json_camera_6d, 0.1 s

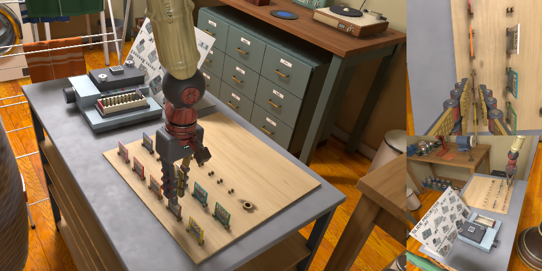R -64 131 819, -10 81 58, 78 -30 55, 15. Base. Camera 671, 10 -81 -58
{"arm": {"position": [-0.064, 0.131, 0.819], "rotation": [-0.621, -0.505, 0.599, 0.778, -0.299, 0.553], "gripper": 0.015}, "base": [0.000, 0.000, 0.000]}

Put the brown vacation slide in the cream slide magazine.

{"arm": {"position": [-0.065, 0.141, 0.827], "rotation": [-0.619, -0.503, 0.604, 0.779, -0.298, 0.551], "gripper": 0.015}, "base": [0.000, 0.000, 0.000]}
